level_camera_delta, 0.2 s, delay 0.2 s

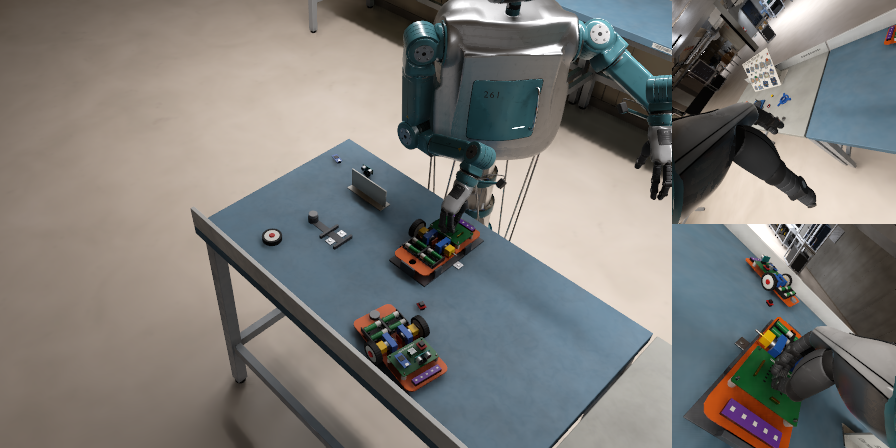R 328 1323 1363, 0 100 -4, -74 -3 -67, 4, tips 14 36 123, 24 51 123, 10 60 124. L 774 1062 1263, 0 100 0, -4 0 100, 96, tips 15 12 123, 21 -106 124, 4 -106 125. Base. Camera 1389, 0 69 72, 100 0 0

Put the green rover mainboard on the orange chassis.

R497500499501500501496t500500500i501500500m501500500 L499500498500500500500 B500500500
